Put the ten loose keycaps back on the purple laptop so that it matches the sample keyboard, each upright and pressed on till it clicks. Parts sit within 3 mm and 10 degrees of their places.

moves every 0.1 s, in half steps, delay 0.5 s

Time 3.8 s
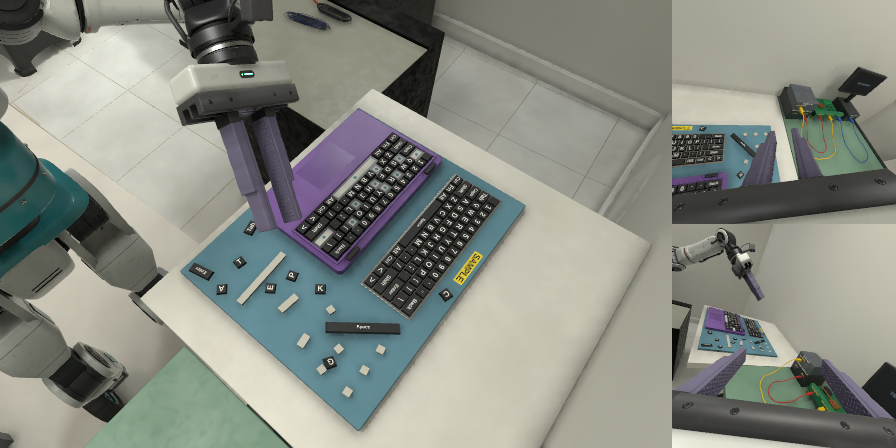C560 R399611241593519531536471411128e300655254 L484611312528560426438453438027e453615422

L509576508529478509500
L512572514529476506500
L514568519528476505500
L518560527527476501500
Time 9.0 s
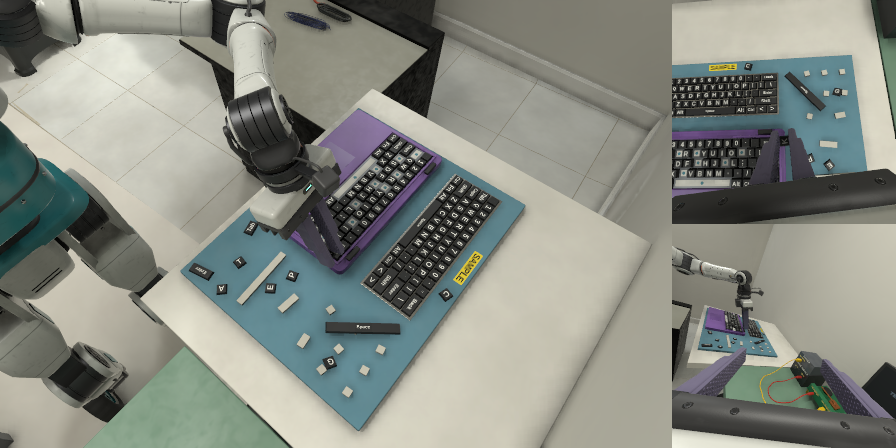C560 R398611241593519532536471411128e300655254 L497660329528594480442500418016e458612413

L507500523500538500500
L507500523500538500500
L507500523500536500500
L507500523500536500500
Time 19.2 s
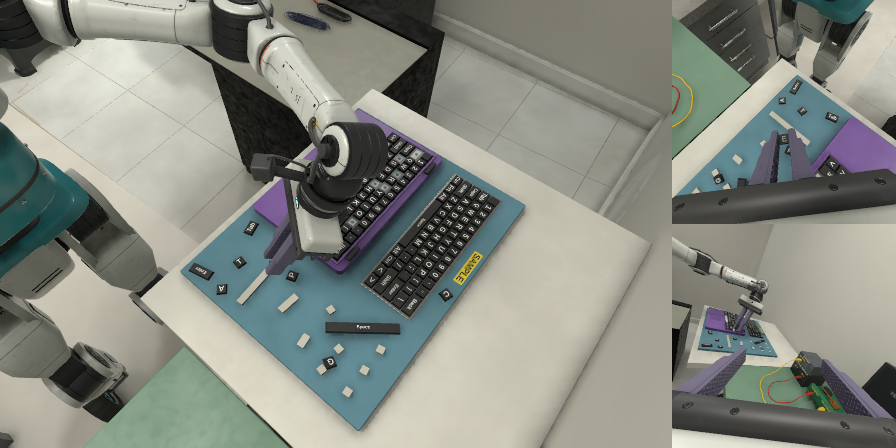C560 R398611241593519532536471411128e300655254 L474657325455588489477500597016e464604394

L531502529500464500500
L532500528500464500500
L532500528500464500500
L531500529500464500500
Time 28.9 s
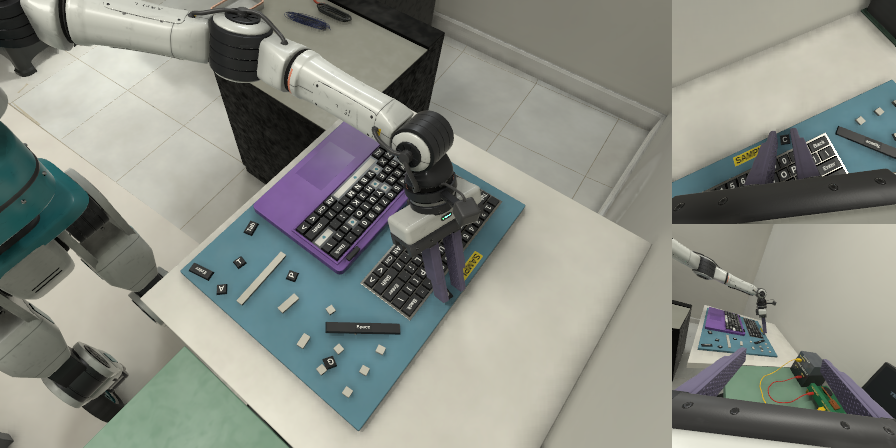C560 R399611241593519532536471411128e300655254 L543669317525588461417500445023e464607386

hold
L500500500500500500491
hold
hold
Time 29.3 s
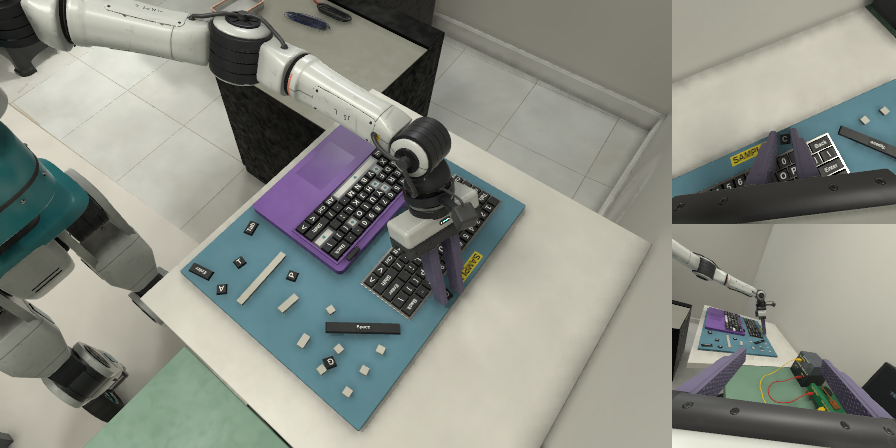C560 R399611241593519532536471411128e300655254 L543672317526588461417500444023e464608386

hold
hold
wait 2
L500500500500500500497
hold
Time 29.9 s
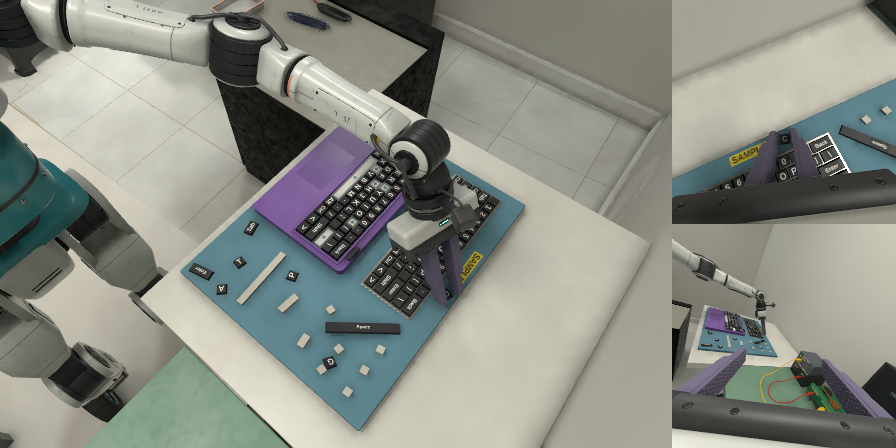C560 R399611241593519532536471411128e300655254 L543673317526588461417500444017e464608386

hold
L500474503
L498450507500498500500
L491442521500496500500
L483450536500492500500
L476462558500490500500
L468474576500490500500
L462482591500490500500
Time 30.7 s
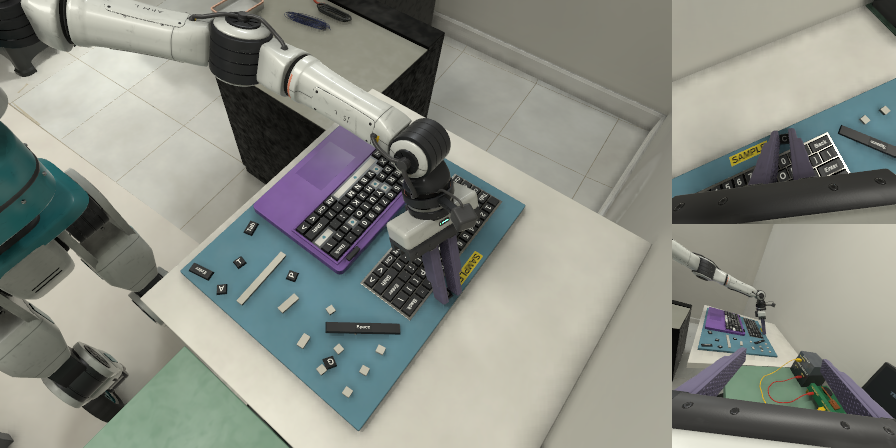C560 R399611241593519532536471411128e300655254 L543671317526588461417500444017e464608387

L458492598498490501500
L457498600500490503500
L457502600500490503500
L459506599498490501500
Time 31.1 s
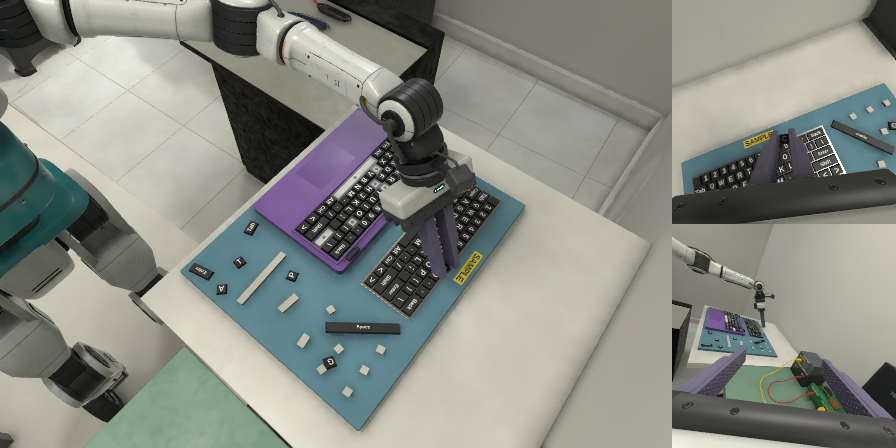C560 R399611241593519532536471411128e300655254 L540661323528588463420500440017e464604399

L458512598498490501500
L459518593501490502500
L464524584501490502500
L473528566500490503500
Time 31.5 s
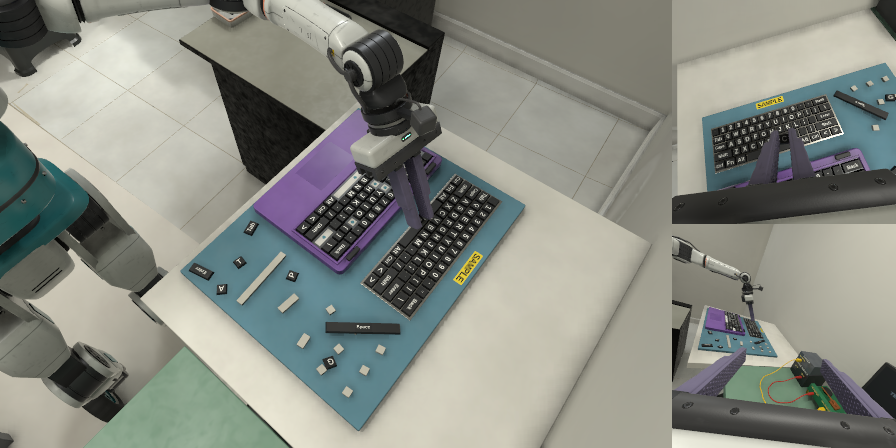C560 R399611241593519532536471411128e300655254 L532657343532588465425501434017e456601423

L481528548500492503500
L488520529500496500500
L495512512500498500500
L498506504
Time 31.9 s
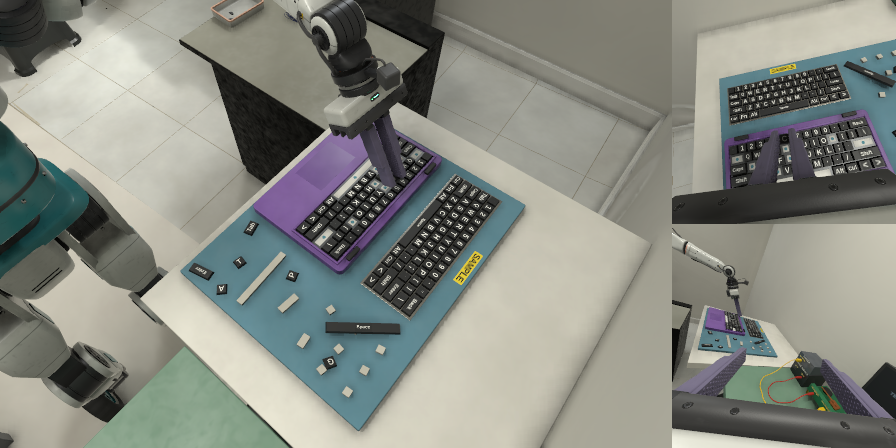C560 R398611241593519532536471411128e300655254 L522659367535588468432501427017e444594441

hold
hold
hold
L500502497
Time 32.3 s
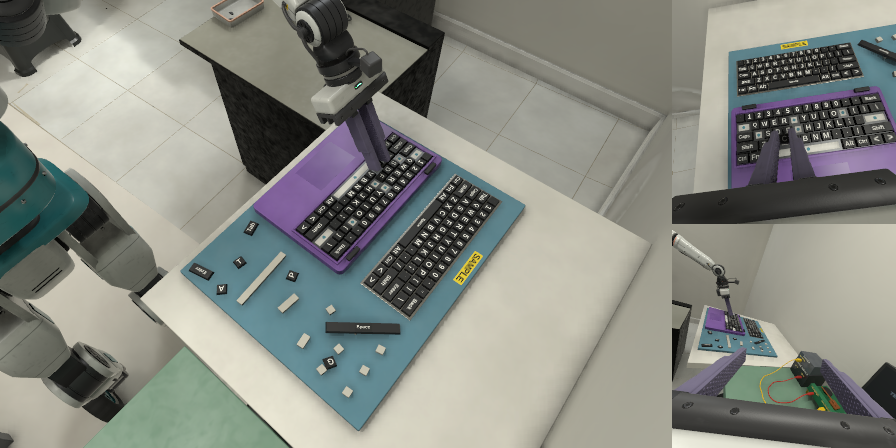C560 R399611241593519532536471411128e300655254 L517665378536588470436500423017e438588447

L500506497
L500508500
L500506500
hold
L500502500500498500505
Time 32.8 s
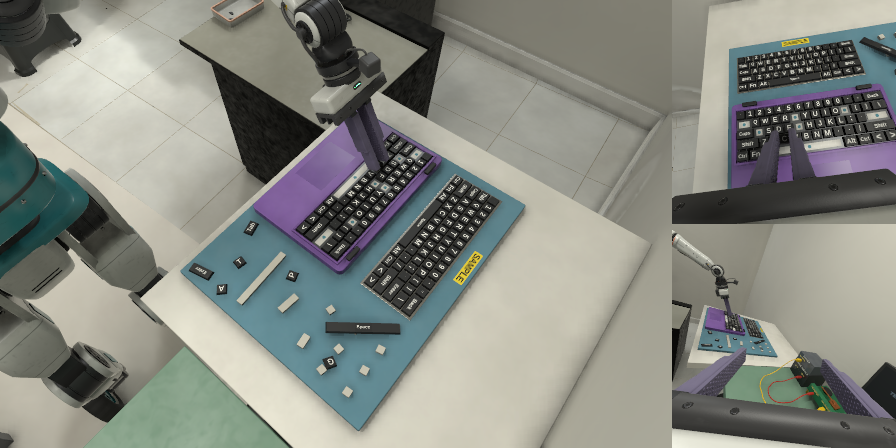C560 R399611241593519532536471411128e300655254 L517666379536588470436500423017e438588447

hold
hold
hold
hold
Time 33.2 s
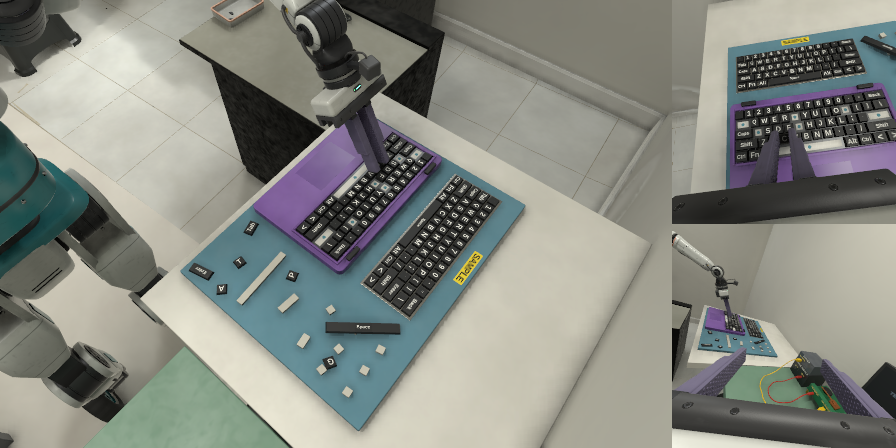C560 R399611241593519532536471411128e300655254 L517667379536588470436500423017e438588447

hold
hold
hold
L502494499
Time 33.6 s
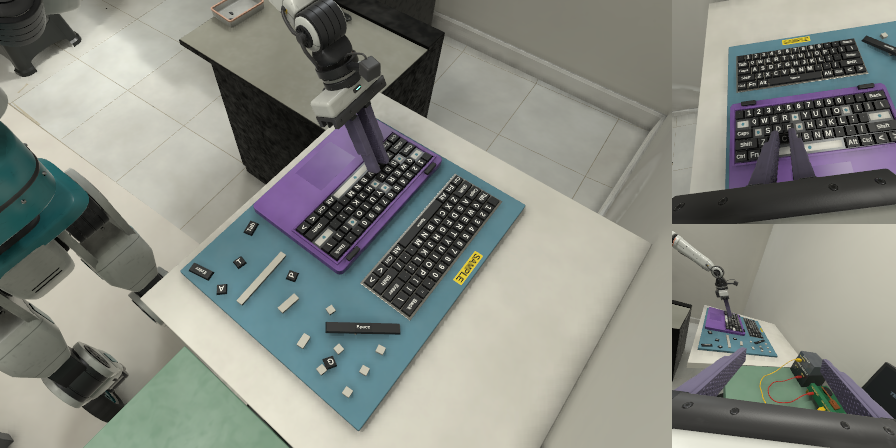C560 R399611241593519532536471411128e300655254 L517667379536588470437500422017e438589447

L503492497500500500479
L502494496
hold
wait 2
L502504499
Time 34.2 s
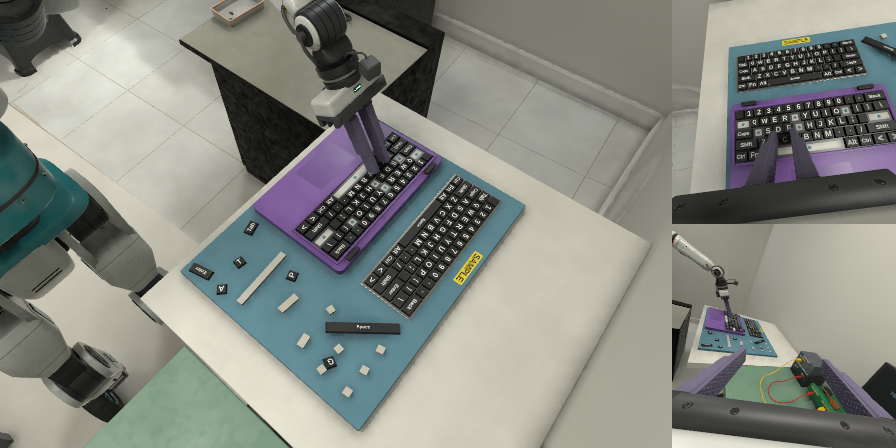C560 R399611241593519532536471411128e300655254 L517666378536588470437500422022e438589447

L505508496
L503512497
L501512502
L500514503
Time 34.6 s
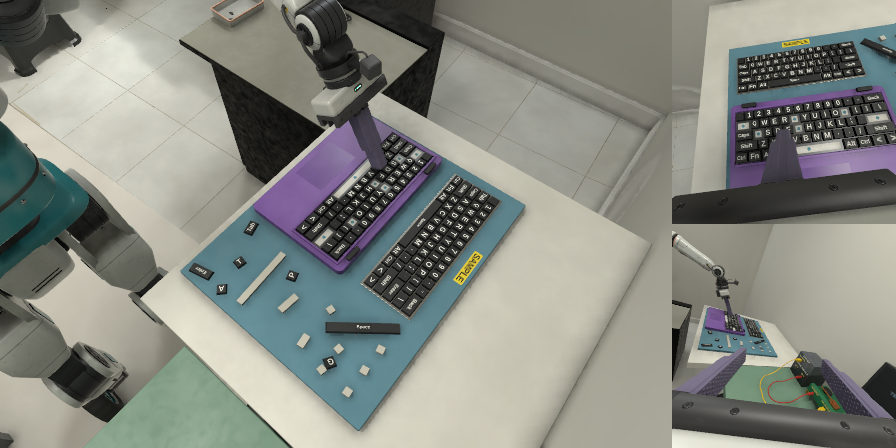C560 R399611241593519532536471411128e300655254 L517666378536588470437500422000e438589447

L500518503
hold
hold
L498498501501504502500
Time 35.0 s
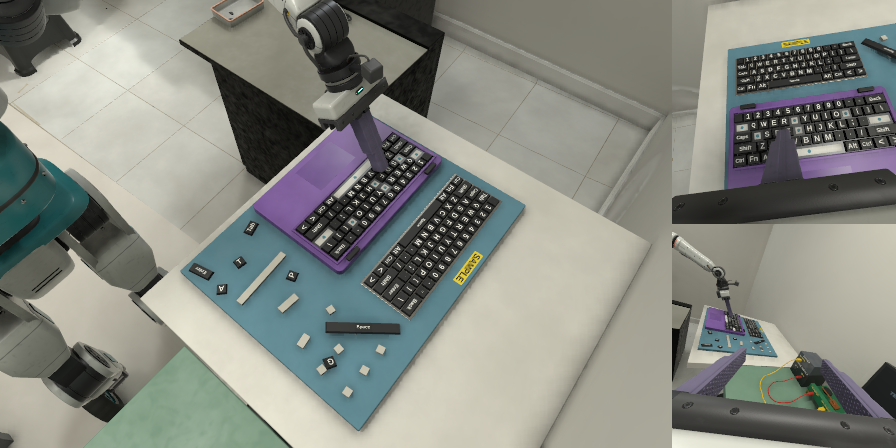C560 R399611241593519532536471411128e300655254 L518667377537588470437500422000e439589446

L497478497503508503527
L491462487501516502500
L482458476503526500500
L472468461504532502500
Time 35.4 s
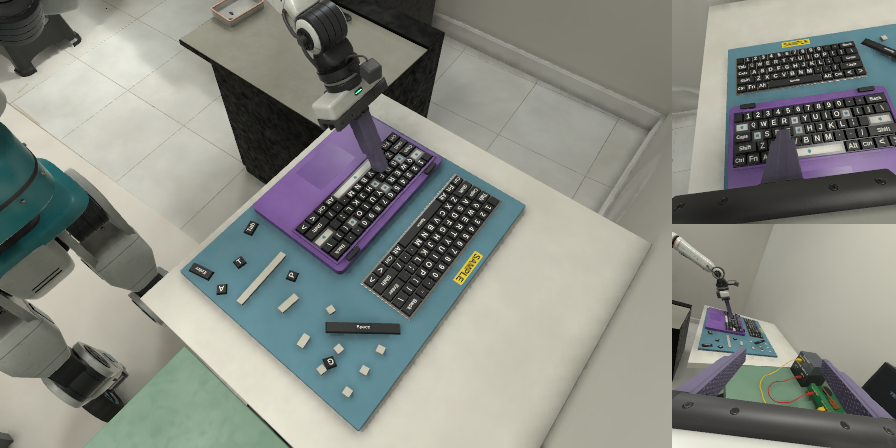C560 R398611241593519532536471411128e300655254 L518667377537588469437500422000e439589446

L463480448504536505500
L458488439503538503500
L454494434503538503500
L451498434504538502500
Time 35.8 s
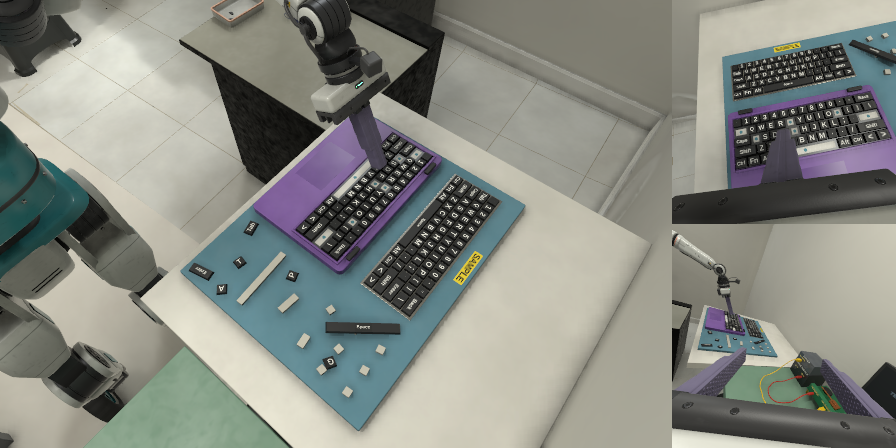C560 R399611241593519532536471411128e300655254 L517663376534588468432500427000e439589446

L452500436504538502500
L452500436504536502500
L452500436504536502500e530518464
L452504436504538502500e530516461
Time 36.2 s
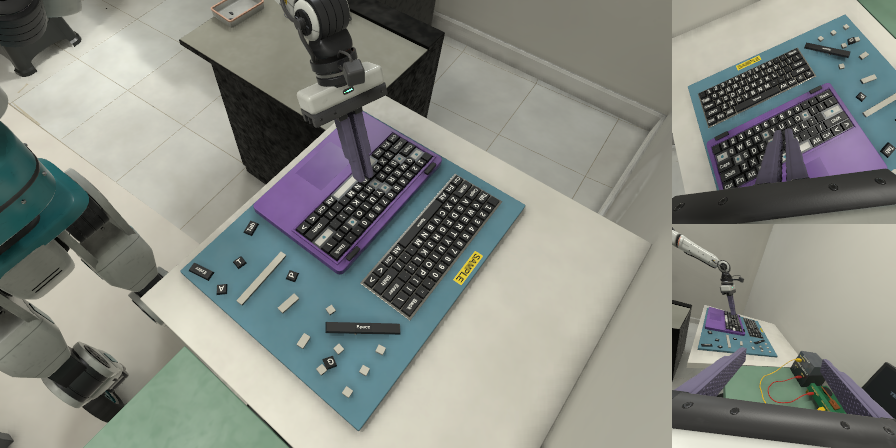C560 R399611241593519532536471411128e300655254 L508658364522590462413500450017e441591444

L452506436504538502500
L451514437504536502500
L452520438503536500500
L456528443503538500500
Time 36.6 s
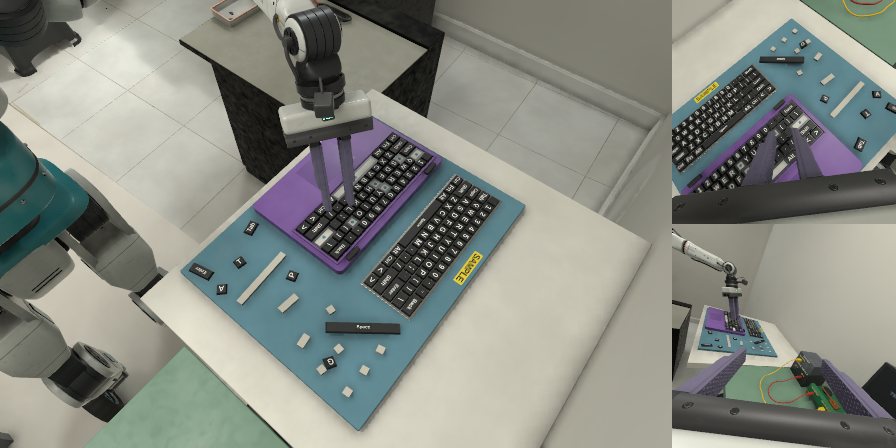C560 R399611241593519532536471411128e300655254 L497658350510592461403501476027e447596438

L461536449504538499500
L469538461504534499500
L478534474503528500500
L490524488502518499500
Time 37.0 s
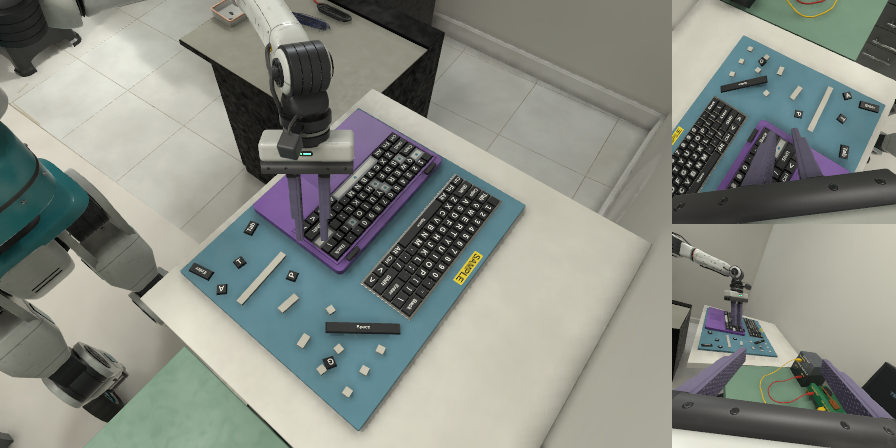C560 R399611241593519532536471411128e300655254 L487660335498593463400500505027e453600429

L496514495502510499500
hold
hold
hold
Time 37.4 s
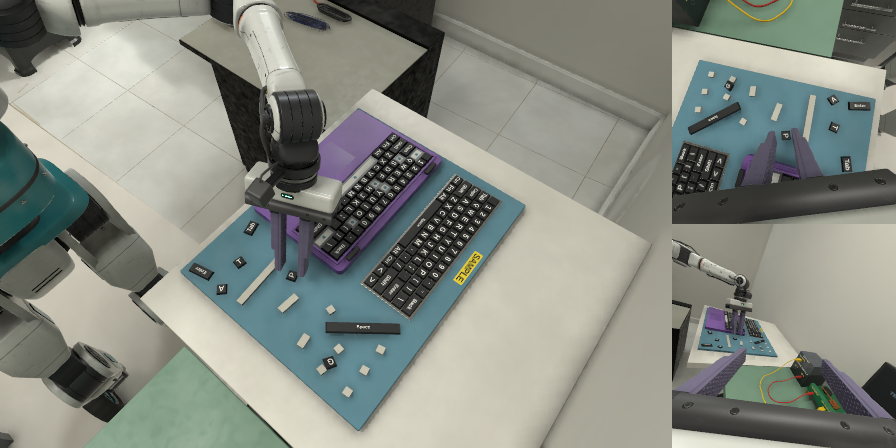C560 R399611241593519532536471411128e300655254 L479667326489594468405500532027e458606418

L500506500500496500500
L502512499500492500500
L502514499
L500512500
hold
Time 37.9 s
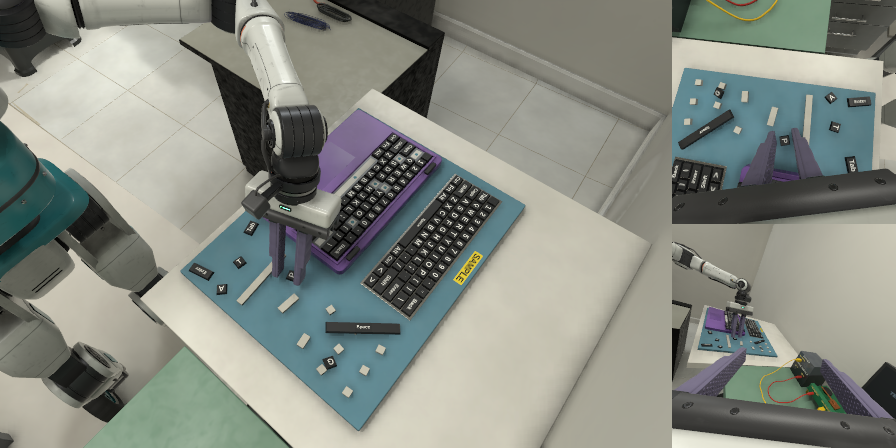C560 R399611241593519532536471411128e300655254 L478670324488594469408500538027e459607415

L500502500
L500500500500500500487
hold
hold
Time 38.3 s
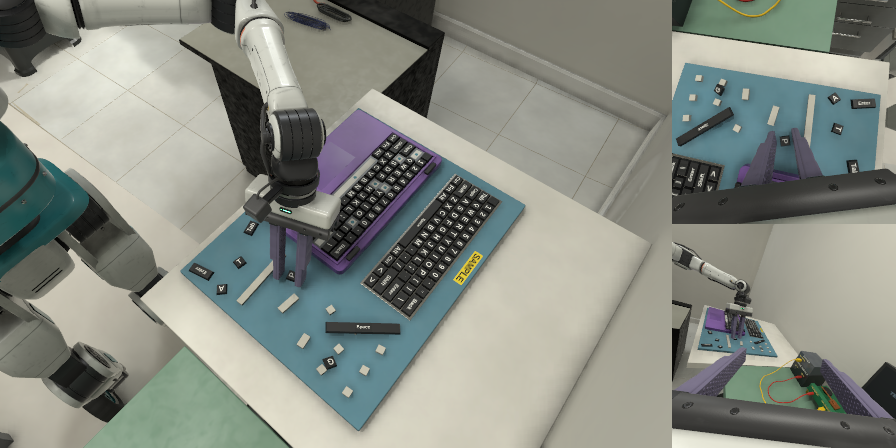C560 R399611241593519532536471411128e300655254 L478672324489594469406500535027e458608415

hold
hold
hold
hold
hold
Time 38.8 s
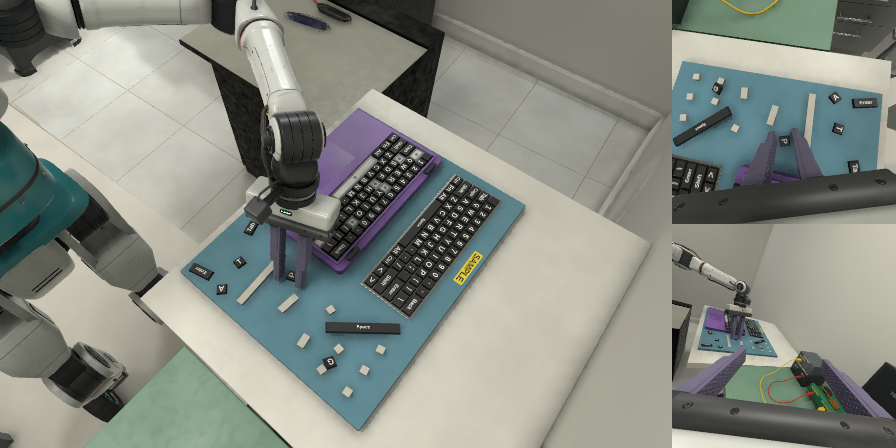C560 R399611241593519532536471411128e300655254 L478673324489594469406500535027e458608415

L500480500500498500500
L500462500500494500500
L504456502500484500500
L508460503500474500500
L511468506500468500500
L512478508500464500500
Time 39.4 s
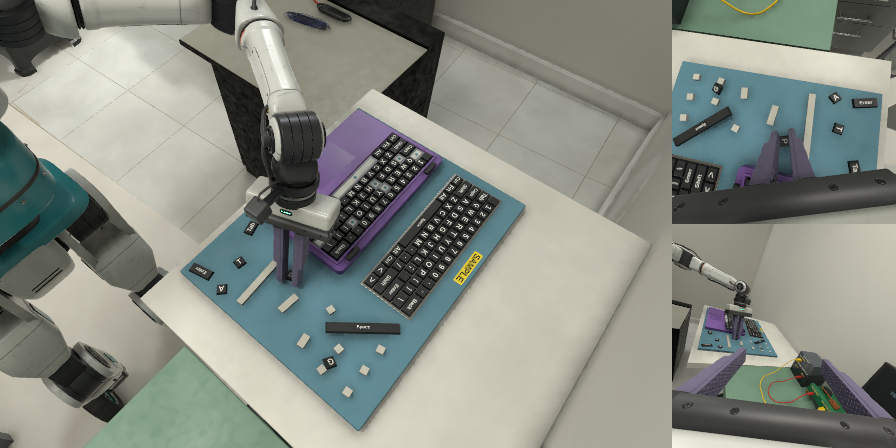C560 R399611241593519532536471411128e300655254 L478673324489594469406500535016e458608415

L515488511500464500500
L515492511498464501500
L518498511498462501500
L515500511500464500500
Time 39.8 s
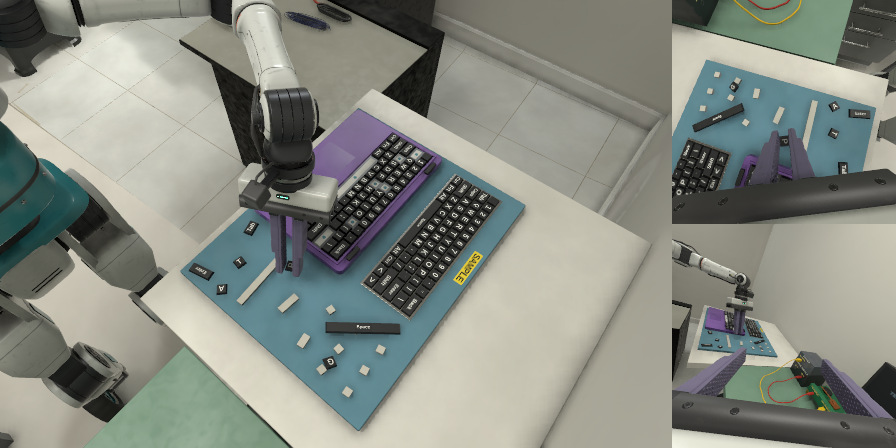C560 R399611241593519532536471411128e300655254 L479663325494594467402500521016e458605417

L515500511502464499500
L516500513500464500500
L516500513500462500500
L516500513500462500500
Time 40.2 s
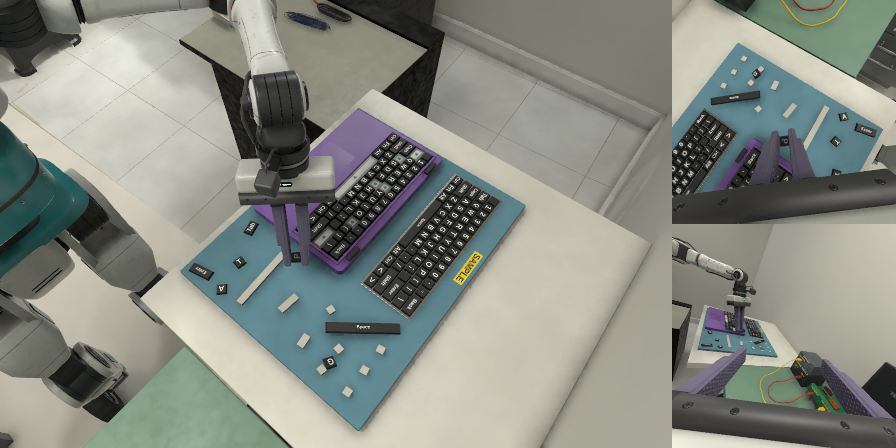C560 R399611241593519532536471411128e300655254 L483661327502594466400500492016e457603420

L516500513500464500500
L515500514500464500500
L515500514500464500500e502494499
L515500514500464500500
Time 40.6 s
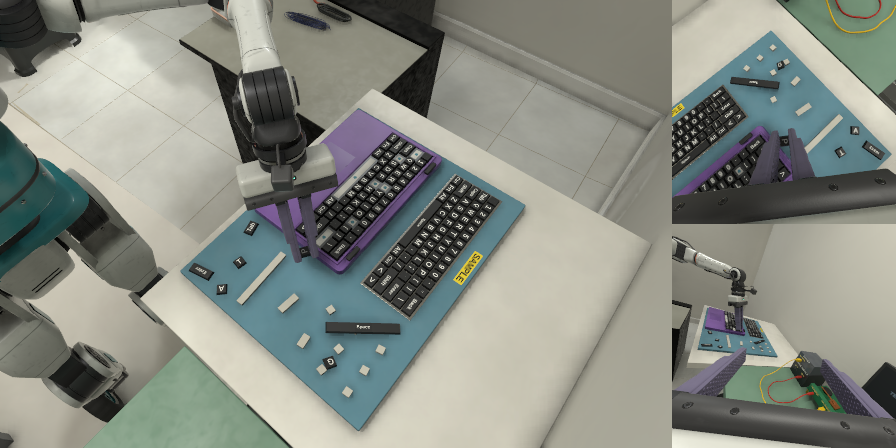C560 R399611241593519532536471411128e300655254 L486661330512594468406500465016e456603422

L515500514500464500500
L515500514502462499500
L515500514502462499500
L513500512500464500500
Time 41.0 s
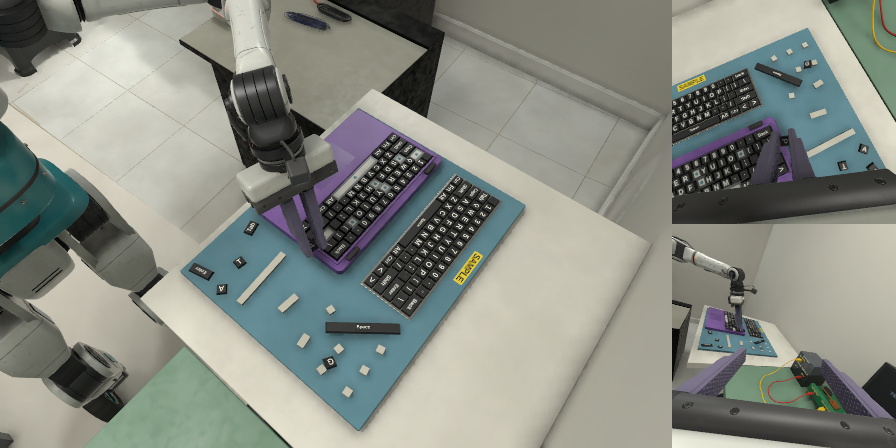C560 R399611241593519532536471411128e300655254 L489661333520594473420500440016e456603423

L515500514500464500500
L515500514500464500500
L513500515500462500500
L513500515500462500500
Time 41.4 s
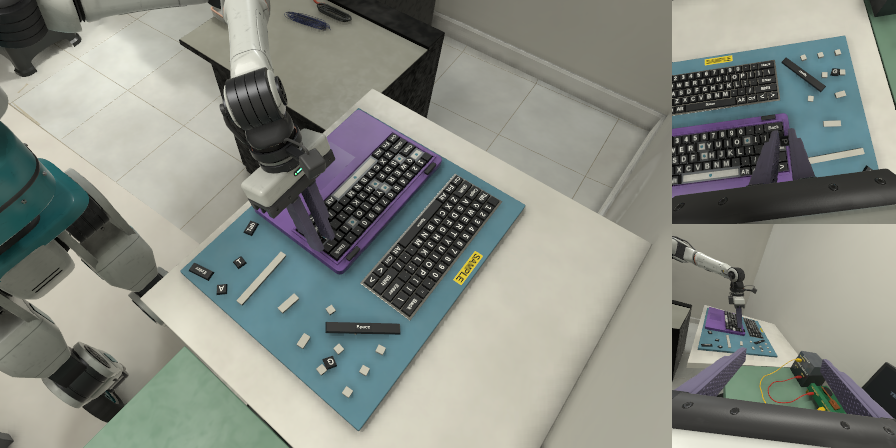C560 R399611241593519532536471411128e300655254 L493661336527594480440500420016e456603422

L513500515500464500500
L515500514502464499500
L512500514502464499500
L512500514500464500500
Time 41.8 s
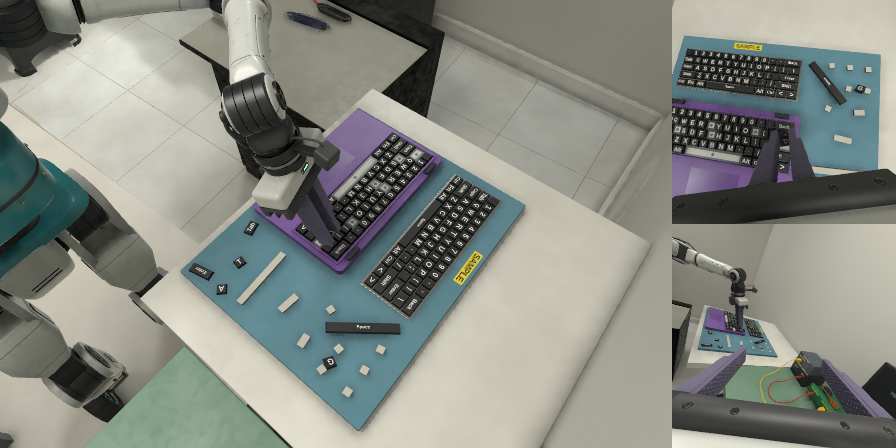C560 R399611241593519532536471411128e300655254 L496661339531594488464500407016e457604420

L513500515500462500500
L513500515500462500500
L512500514500464500500
L510500515502464499500
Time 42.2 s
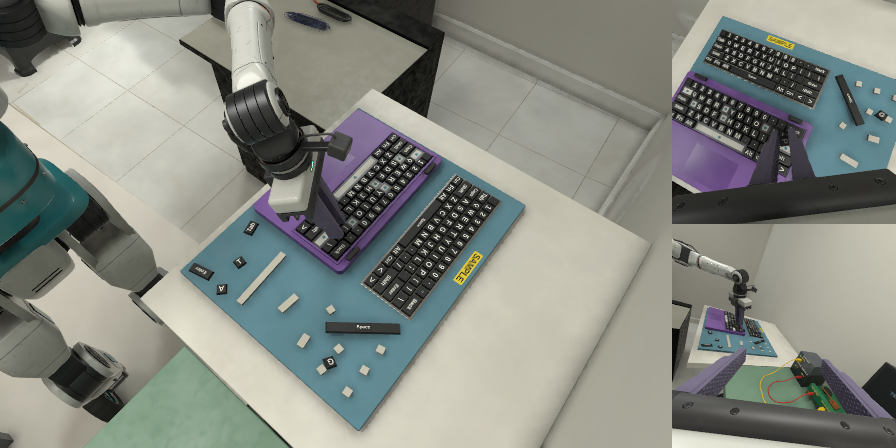C560 R399611241593519532536471411128e300655254 L498661342534594496488500401016e458605417

L512500516502464499500e507496483
L510500515500464500500
L510502515500464500500
L510506515500464500500
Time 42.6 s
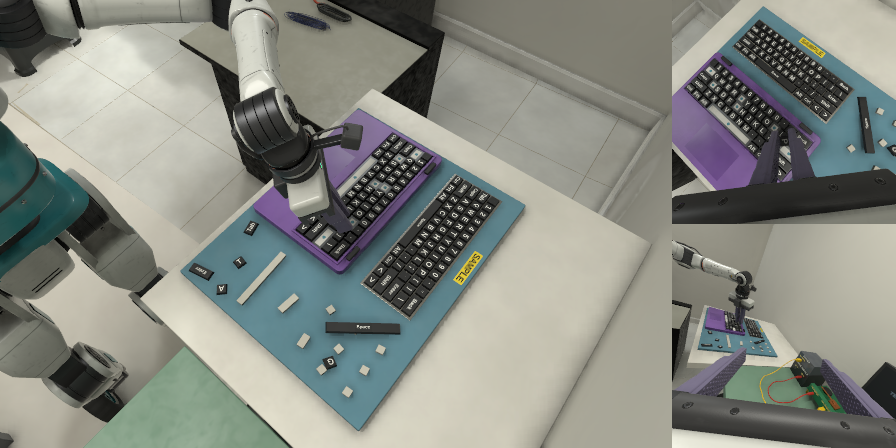C560 R399611241593519532536471411128e300655254 L501661345533594505517500401016e460606413

L510512512500464500500
L508514512500462500500
L505516509502466499500
L504516507502472499500
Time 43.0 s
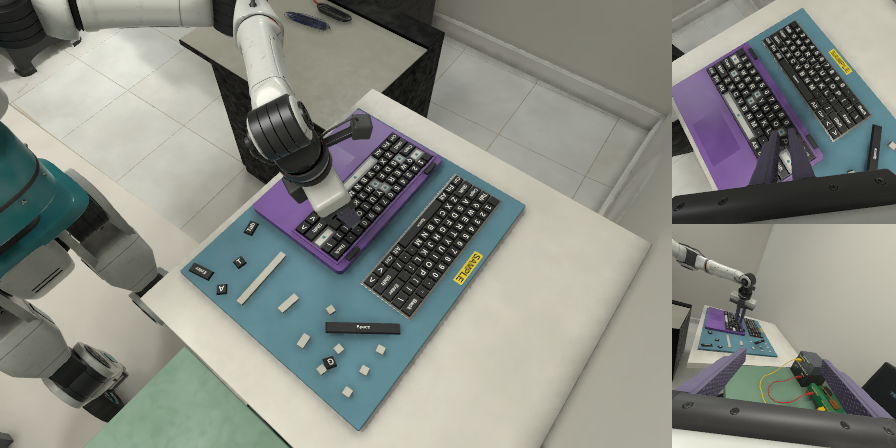C560 R399611241593519532536471411128e300655254 L504661348530594515546500411016e461606410

L501512504500482500500
L501506502500492500500
L501504502
hold
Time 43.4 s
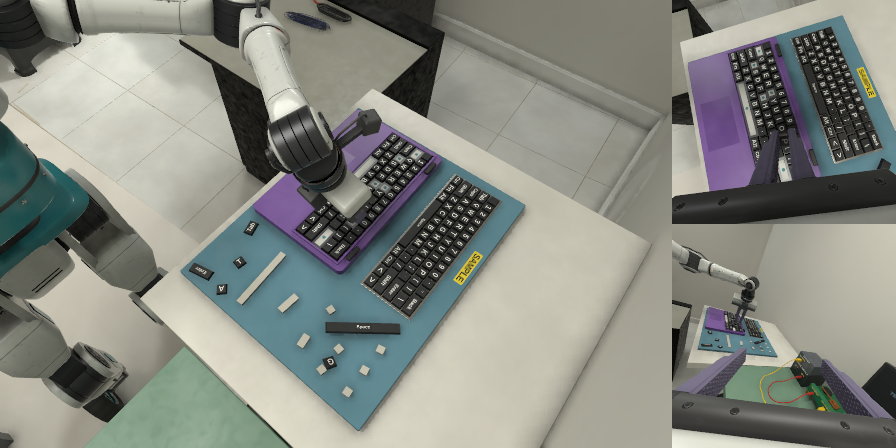C560 R399611241593519532536471411128e300655254 L506663351524594523569500428016e462607406

L500500500500500500500
hold
L500500500
L500504500500498500500
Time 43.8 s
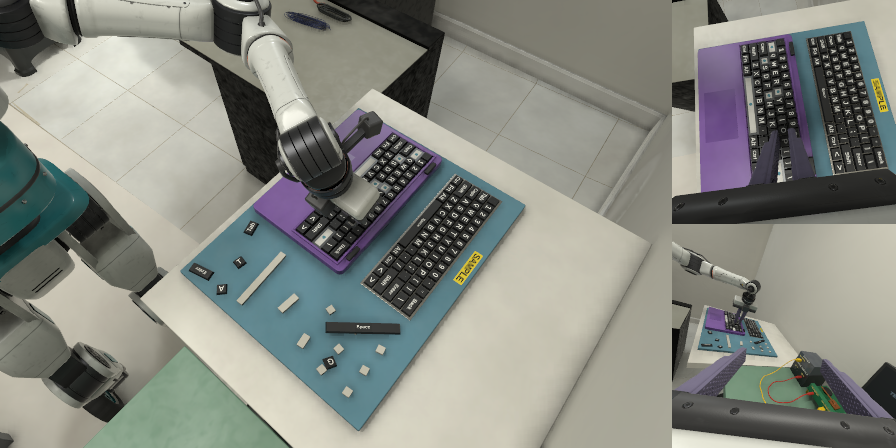C560 R399611241593519532536471411128e300655254 L506666352521594526577500436016e462609403

L498508501
L499508498
L500506500
L500504500
L500502500500500500506
L500502500
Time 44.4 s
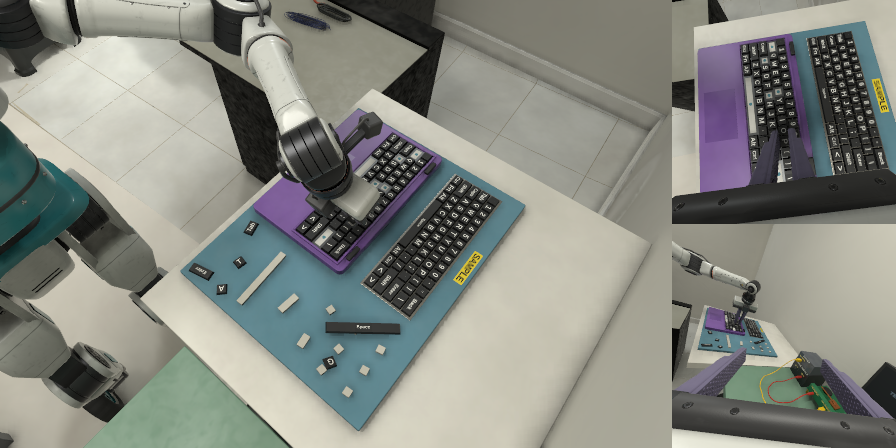C560 R399611241593519532536471411128e300655254 L506666352521594526577500436016e462609403

hold
L500500500
hold
hold
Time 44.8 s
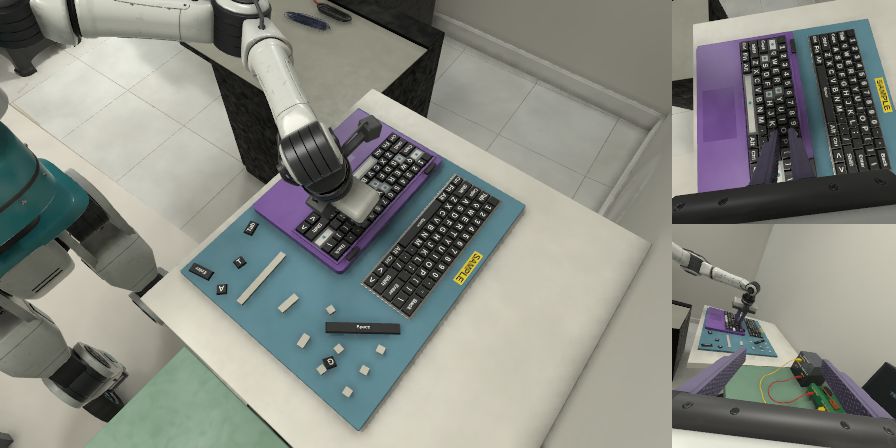C560 R399611241593519532536471411128e300655254 L506667352521594527578500437016e462609403

hold
hold
L501496502
L501492502500500500478
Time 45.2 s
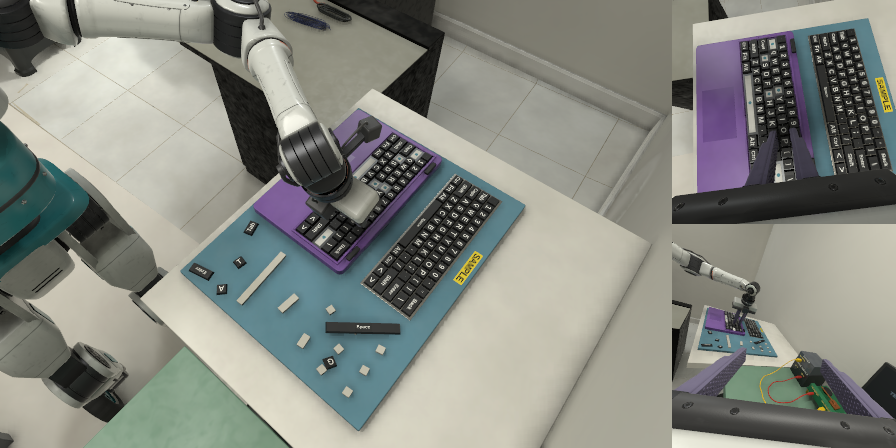C560 R398611241593519532536471411128e300655254 L506668352521594527578500437022e462610403

L500492500
hold
hold
hold
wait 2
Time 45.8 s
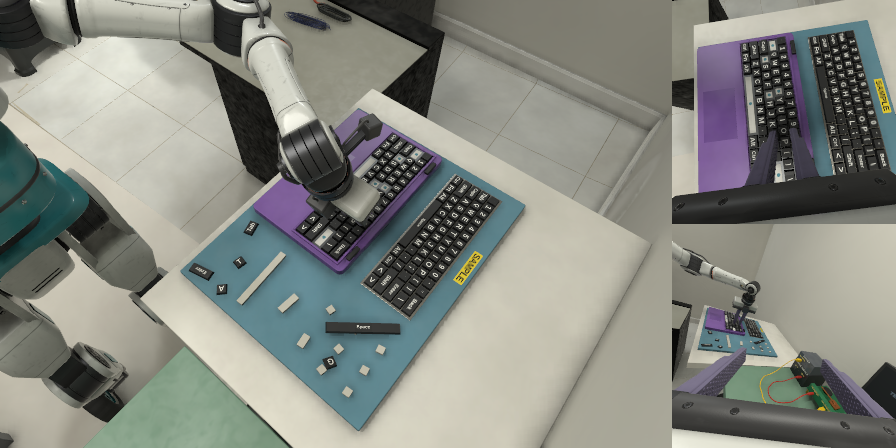C560 R399611241593519532536471411128e300655254 L506667352521594526578500437022e462609403

L501504502
L503508500
L501512502
L500512500
L500514500
L500518500
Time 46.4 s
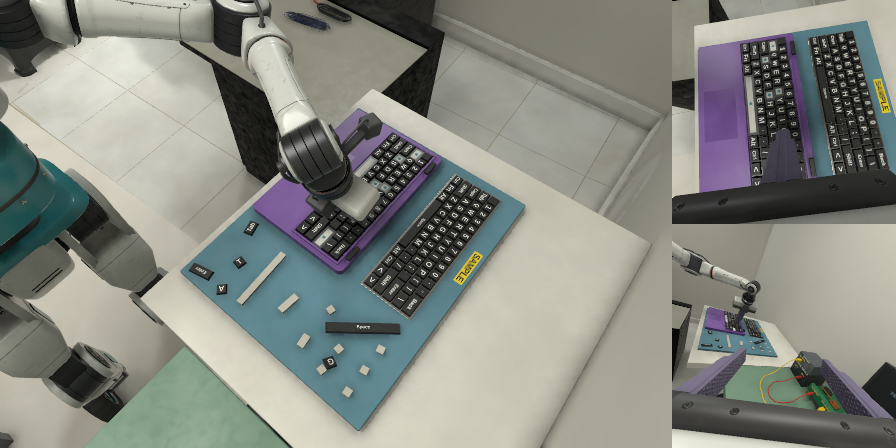C560 R399611241593519532536471411128e300655254 L506666352521594526578500437000e462609403

hold
hold
hold
L500500500498504501500
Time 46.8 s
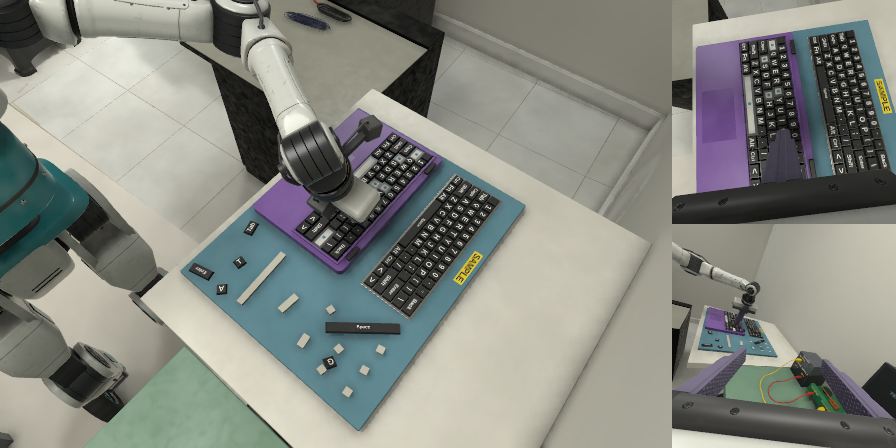C560 R398611241593519532536471411128e300655254 L506667352522594526578500437000e462610403

L500484494498508501527
L504468480500516500500
L504462462502526499500
L506472442502534499500
L507482425500536500500
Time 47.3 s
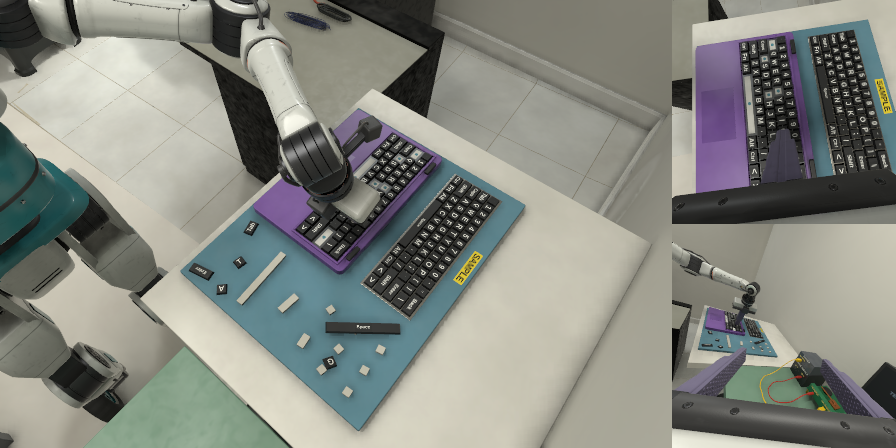C560 R398611241593519532536471411128e300655254 L506668352522594526578500437000e462610403

L508492411500538500500
L508500403500538497500
L510506401500538497500
L507514404499538498500
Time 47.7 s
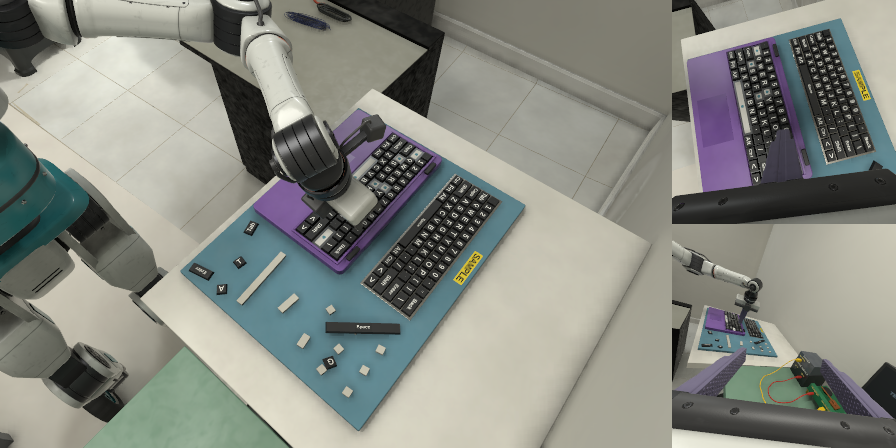C560 R398611241593519532536471411128e300655254 L507662346525594523567500426000e463608401

L507522410499540498500
L507528420500540497500
L506528439499536498500
L503526458499530498500
